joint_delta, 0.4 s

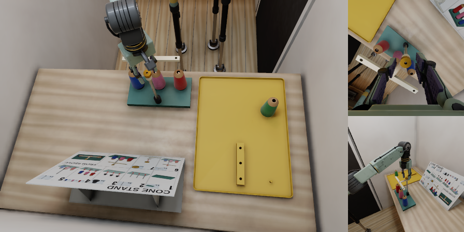R joints 65 122 -84 67 118 -107 159, 728 -245 253, 0 0 -100, 48 -88 1, 44. Torso joints 618. Base. Camera 1160 -118 938, -36 -7 -93, 8 99 -11

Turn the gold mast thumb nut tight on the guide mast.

R488472555483452455510500
